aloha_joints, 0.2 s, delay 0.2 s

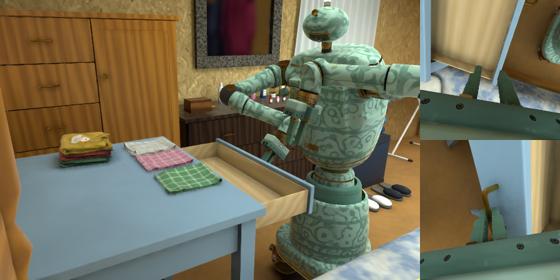R joints 93 6 -116 122 70 -121 77, 436 -2 743, 67 1 -74, 74 -1 67, 9. L joints 117 55 -93 126 117 -98 12, 484 198 914, 24 -8 -97, -97 0 -24, 29. Torso joints 192. Base. Camera 1174 862 1204, -48 -82 -30, -86 51 -1
[2.042, 0.955, -1.630, 2.207, 2.050, -1.719, 0.206, 0.27, 1.625, 0.110, -2.029, 2.126, 1.226, -2.110, 1.337, 0.08, 0.192, 0.000, 0.000, 0.000]

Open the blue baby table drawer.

[2.042, 0.954, -1.630, 2.207, 2.050, -1.719, 0.207, 0.27, 1.626, 0.111, -2.029, 2.128, 1.230, -2.113, 1.341, 0.00, 0.192, -0.016, 0.001, 0.000]
